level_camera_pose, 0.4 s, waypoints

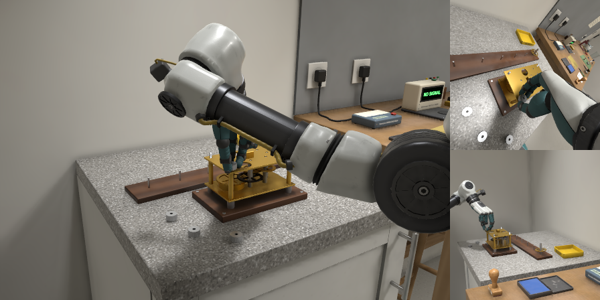R 12 254 670, 0 100 -1, 40 1 92, 13, tips 16 33 124, 24 61 125, 6 61 124, -10 40 65, -21 39 58. Base. Camera 1227, 0 32 95, 100 0 0
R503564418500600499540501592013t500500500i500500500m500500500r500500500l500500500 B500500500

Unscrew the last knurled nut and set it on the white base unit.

R503563418500600499449500586000t501522492i498488496m499492497r500500496l501500496
